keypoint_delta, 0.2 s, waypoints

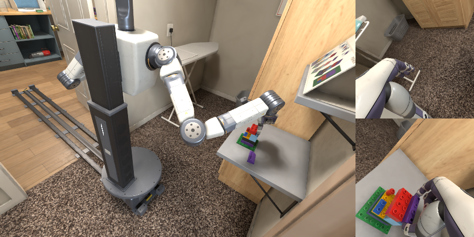R 458 497 625, 13 99 -9, 55 0 84, 38, tips 15 11 124, 14 83 125, 6 45 63, -10 43 56, -22 42 51. L -330 620 1232, 0 100 0, -95 0 -31, 96, tips 15 12 123, 21 -106 124, 4 -106 125, -13 -107 122, -28 -104 102. Camera 610, 6 60 79, 100 -10 0

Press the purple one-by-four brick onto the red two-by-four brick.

R498508502508499512492499487t500529495i503470494m500499501r500500500l501499501 L500500500
